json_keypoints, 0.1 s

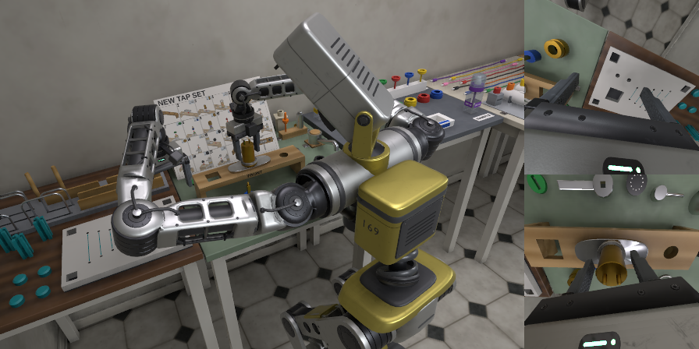R 477 65 921, 1 0 -100, 8 -100 0, 65. L 360 380 980, 0 0 -100, 0 100 0, 110. Base. Camera -442 565 1535, 71 -42 -56, -56 -83 -8
{"right": {"points": [475.6, 65.8, 1040.6, 473.0, 107.5, 920.4, 480.1, 23.1, 920.8]}, "left": {"points": [360.3, 379.8, 1100.5, 360.2, 444.7, 980.4, 360.6, 314.7, 980.6]}, "base": [0.0, 0.0, 0.000]}

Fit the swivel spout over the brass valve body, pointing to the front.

{"right": {"points": [475.5, 66.1, 1073.0, 472.7, 107.7, 952.8, 479.8, 23.4, 953.2]}, "left": {"points": [360.2, 379.6, 1100.3, 360.1, 444.5, 980.2, 360.6, 314.5, 980.4]}, "base": [-0.2, 0.0, 0.000]}
